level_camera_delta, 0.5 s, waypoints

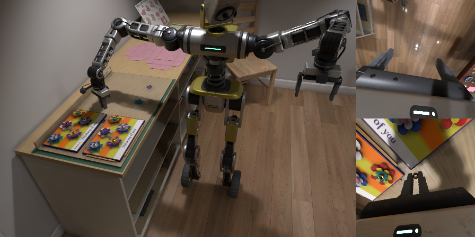R -447 878 1207, 0 100 0, -72 0 70, 14. L 483 600 847, 0 100 0, 96 0 -29, 110. Base. Camera 949, -3 63 77, 100 4 0

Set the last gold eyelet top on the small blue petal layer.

R535497385500482500486 L500500500 B500500500
